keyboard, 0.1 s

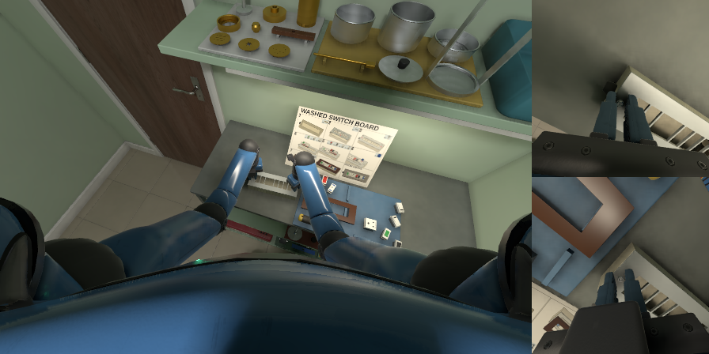R 140 854 401, 0 100 0, -82 0 -57, 15. L -64 855 458, 0 100 0, 99 0 12, 15. Base. Camera 1752, 0 88 47, 100 0 0

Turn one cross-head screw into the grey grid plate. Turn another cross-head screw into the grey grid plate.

R> q8 L> q8
